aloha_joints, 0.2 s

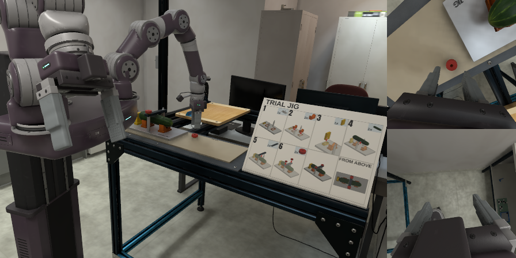R joints 34 -19 24 124 1 23 -23, 337 -374 326, 39 -26 -88, -24 -95 18, 94. L joints 62 42 17 97 1 24 -33, 251 545 76, 0 0 -100, -49 87 0, 50. Torso joints 923. Base. Camera 594 -723 477, -26 92 -31, 96 28 4
[1.082, 0.732, 0.296, 1.688, 0.011, 0.425, -0.574, 0.53, 0.596, -0.330, 0.421, 2.162, 0.011, 0.402, -0.399, 1.00, 0.923, 0.000, 0.000, 0.000]

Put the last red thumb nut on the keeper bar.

[1.082, 0.773, 0.316, 1.670, 0.013, 0.382, -0.577, 0.53, 0.595, -0.330, 0.421, 2.162, 0.009, 0.402, -0.397, 1.00, 0.923, 0.000, 0.000, 0.000]
